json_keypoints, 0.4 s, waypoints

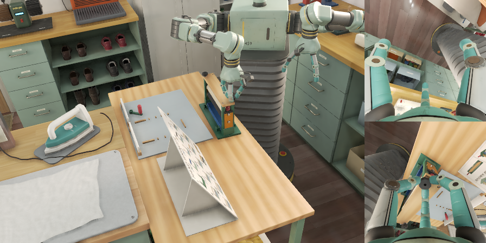R 543 -75 1096, -1 0 -100, 47 -88 -1, 22, tips 0 -19 146, 17 9 146, -16 9 146. L 400 212 1154, 0 0 -100, 0 -100 0, 142, tips 0 82 147, 71 -41 147, -71 -41 147. Base. Camera 1751 65 1875, -77 -23 -59, -23 97 -9
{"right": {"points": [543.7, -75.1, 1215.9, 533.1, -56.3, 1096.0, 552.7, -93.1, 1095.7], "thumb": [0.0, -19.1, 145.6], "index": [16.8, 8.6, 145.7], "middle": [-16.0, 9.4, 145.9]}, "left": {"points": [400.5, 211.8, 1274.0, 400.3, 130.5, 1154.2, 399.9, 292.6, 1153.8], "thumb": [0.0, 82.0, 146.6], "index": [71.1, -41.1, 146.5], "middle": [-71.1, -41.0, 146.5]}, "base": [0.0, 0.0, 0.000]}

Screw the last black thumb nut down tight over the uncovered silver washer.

{"right": {"points": [543.8, -75.6, 1214.9, 550.2, -63.0, 1094.9, 536.8, -86.6, 1094.8], "thumb": [0.0, -11.1, 142.8], "index": [7.5, 3.3, 141.3], "middle": [-6.9, 3.2, 141.0]}, "left": {"points": [400.7, 211.4, 1274.0, 400.6, 130.2, 1154.1, 400.2, 292.3, 1153.8]}, "base": [0.1, -0.2, 0.001]}
